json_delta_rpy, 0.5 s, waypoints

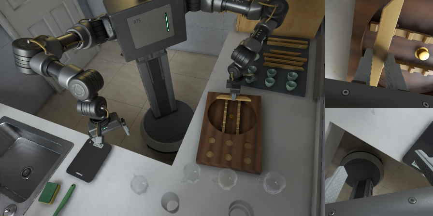R 550 -344 296, 0 0 -100, 0 -100 0, 110. L 437 297 76, 0 0 -100, 82 -58 0, 20. Base. Camera 1067 -204 1010, -62 10 -78, 35 92 -16

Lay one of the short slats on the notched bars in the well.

{"right": {"position": {"x": -0.2, "y": 0.3, "z": 0.3}}, "left": {"position": {"x": 0.2, "y": -0.1, "z": -29.5}, "rotation": {"roll": 0.0, "pitch": 0.0, "yaw": -0.1}, "grip": 0.15}}
